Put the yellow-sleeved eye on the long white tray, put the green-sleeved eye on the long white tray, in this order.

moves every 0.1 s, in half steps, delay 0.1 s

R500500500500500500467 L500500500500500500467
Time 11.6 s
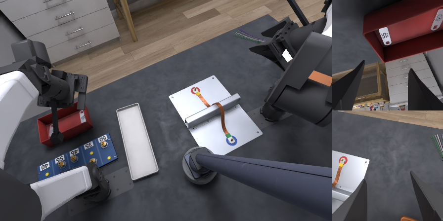C562 R558608369448578533566512575075 L412622325479583551404474504075

R494500494504492495500 L515498505499498497500
R483502481511480487500 L538498511498496493500
R471506469517464476500 L569494520498494489500
R458506456524448466500 L592492528497490484500
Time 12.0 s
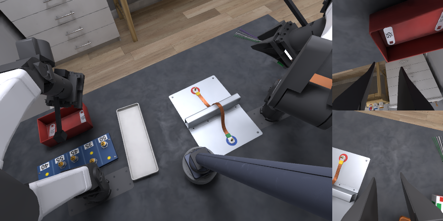C562 R557609367449580532561507579042 L416622326481584550403476503042

R449508446528436461500 L608490531494488481500
R445508439531428458500 L613492528490486480500
R447508433533424461500 L618496526488484479500
R452508431532420462500 L619502524488482481500
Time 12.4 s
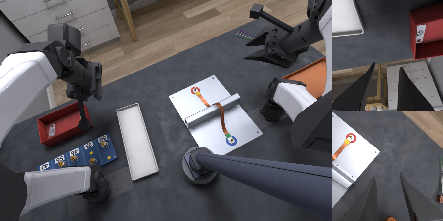C562 R548610357456586526525484595042 L434621332487588546401487496042

R458506426531420466500 L621506523488480481500
R464506420530418468500 L619510522487480483500
R469504417532416475500 L620512520486478485500
R472502416532414481500 L619514518486478487500
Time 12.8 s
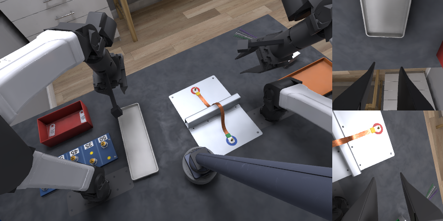C562 R541613339463591517465469588042 L457622336493592538401499483042

R473502419531416485500 L617516517486476491500
R473500419529414489500 L614518520487476494500
R475498419528414493500 L611518522489478496500
R482500418527414495500 L611518522491480497500
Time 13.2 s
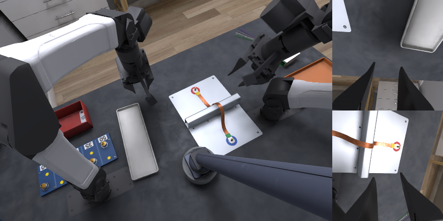C562 R538614324464593512424464553042 L477625340493595530405503470042

R491502415527414495500 L610518519490480499500
R502506416528414493500 L609518516492482499500
R508508422526416492500 L604520513493482502500
R510508429525418494500 L601520507495484502500
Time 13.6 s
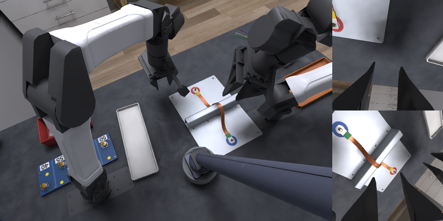C562 R538615309464593506407464501042 L495627343492596525409503459042

R510506440522428497500 L598520504497486503500
R506504451519442500500 L597520502499488504500
R502500469512462502500 L587522498499490504500
L575522496
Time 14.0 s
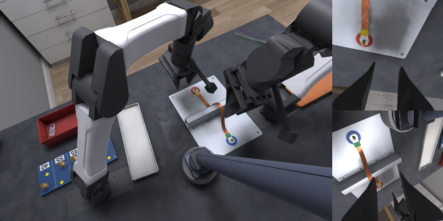C562 R540616301464593503412467466042 L510630344489597523412501453042

R497498490502494501500 L554518497499496502500
L530512498
hold
hold
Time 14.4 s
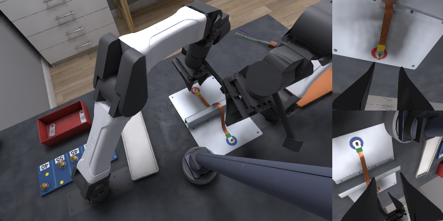C562 R540616300464593503414468460042 L518633344488597523413501451042

L504504501500500500496
L511516504504504495500
L520530505510508491496
L519546507510510491500
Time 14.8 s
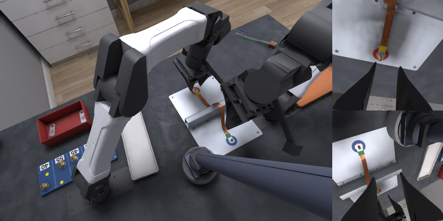C562 R540616300464593503414468460042 L520634344490596524412503452034

L514546503507508492496
L510534501
L506522500504502495497
L504512499
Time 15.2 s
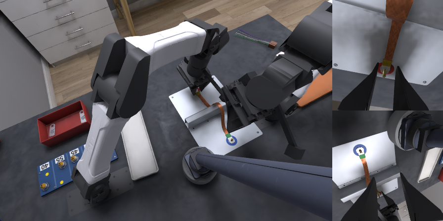C562 R540617300464593503414468459042 L521642345494596528411507455027

L502510501503502499495
L502514501
L506518502
L506518502501502496500
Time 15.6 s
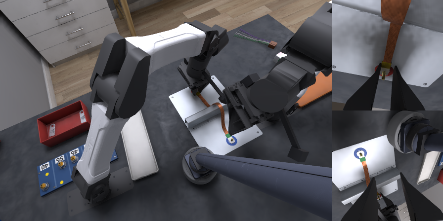C562 R540617300464593503414468459042 L521643345494596528411508456022

hold
hold
L508520501501500498494
hold
